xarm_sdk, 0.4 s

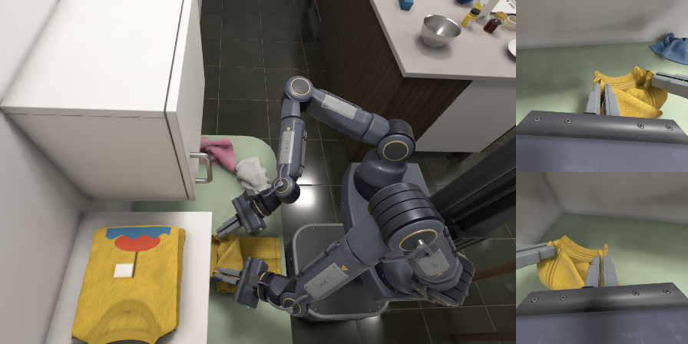R 595 44 929, 79 37 -48, 39 -92 -7, 4. L 595 160 928, 81 -33 -49, -34 -94 6, 5. Base. Camera 573 325 1735, -10 -51 -85, -100 4 9
right.set_servo_cartesian([595.0, 43.9, 929.3, -172.2, -60.9, 16.2])
right.set_gripper_position(33)
left.set_servo_cartesian([595.3, 159.5, 927.9, 172.4, -60.6, -13.5])
left.set_gripper_position(39)
base.move(0.0, 0.0, 0.0)

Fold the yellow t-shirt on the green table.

right.set_servo_cartesian([645.5, 44.4, 951.7, -170.7, -64.1, 14.7])
right.set_gripper_position(49)
left.set_servo_cartesian([645.5, 159.6, 949.9, 171.9, -64.2, -12.6])
left.set_gripper_position(53)
